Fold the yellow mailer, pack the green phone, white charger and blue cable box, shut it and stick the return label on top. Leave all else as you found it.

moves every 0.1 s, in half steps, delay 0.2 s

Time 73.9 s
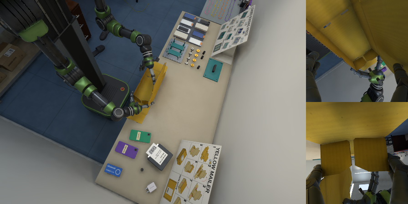C569 R499750349536544582409499541126t500412638i512572646m488574645e398697361 L509727378500591459549464420126t500591635i512410636m488410635e434698469

L547502481
Ri500490503 L521500492t500502499
L481498510
L445498526t500503498
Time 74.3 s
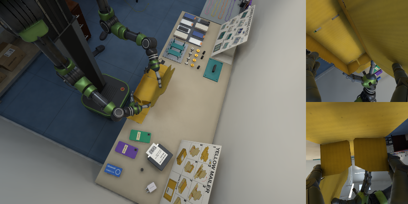C569 R499750349536544582409499541126t500412638i512571646m488574645e398697361 L518728374499591459550465421126t500590636i512410636m488410635e441697463

L425498535
L430500546498498504500
L454500561495496509500
L484504583490494515500t500499500
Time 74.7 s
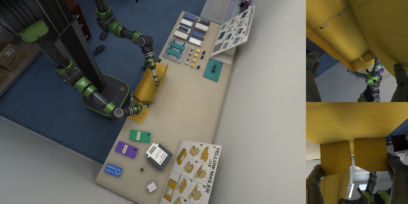C569 R499750349536544582409499541126t500412638i512572646m488574645e398697361 L511727377500591459550464421126t500592634i512410636m488410635e436698467

L514508602485492520500
L532512617483492522500
L544514624483490524500
L548514622483490526500
